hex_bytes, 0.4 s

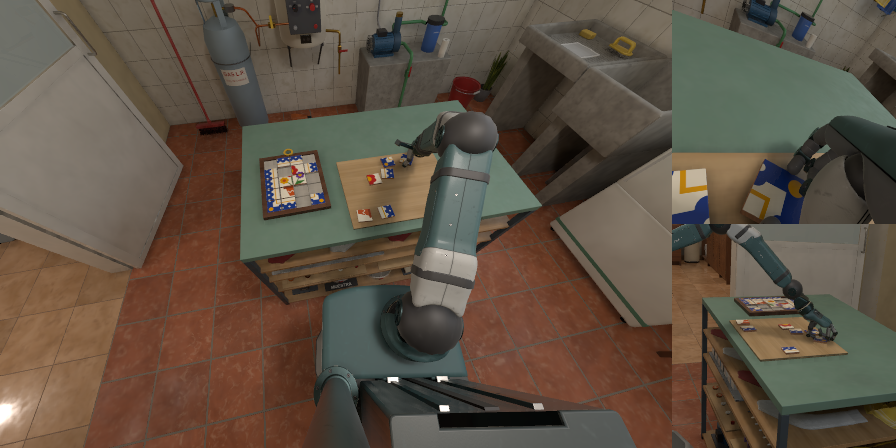R 309 712 738, -19 98 11, 49 0 87, 29, tips 16 16 109, 16 77 109, 6 44 69. Base. Camera 723, 0 87 50, 100 0 0

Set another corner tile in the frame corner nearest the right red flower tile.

8098007DD80A7C57C4B3F7E97398327D68BF84C80080180A800800800
